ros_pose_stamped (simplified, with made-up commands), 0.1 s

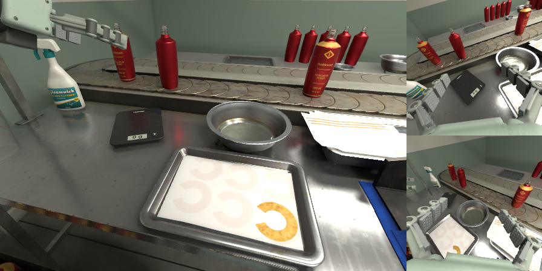R 548 -169 407, 68 62 -39, 56 -78 -26, 116. L 521 318 315, 88 -19 -43, -21 -98 1, 116. Camera 154 20 387, 79 19 -58, 23 -97 0
right_pose: {position: {x: 0.5477, y: -0.1690, z: 0.4065}, orientation: {x: -0.814, y: -0.185, z: -0.479, w: 0.271}}
right_gripper: {position: 0.1160}
left_pose: {position: {x: 0.5210, y: 0.3177, z: 0.3153}, orientation: {x: 0.840, y: -0.085, z: 0.532, w: 0.061}}
left_gripper: {position: 0.1160}

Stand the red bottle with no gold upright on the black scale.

right_pose: {position: {x: 0.5478, y: -0.1690, z: 0.4065}, orientation: {x: -0.814, y: -0.185, z: -0.479, w: 0.272}}
left_pose: {position: {x: 0.5721, y: 0.3186, z: 0.2993}, orientation: {x: 0.848, y: -0.052, z: 0.526, w: 0.039}}
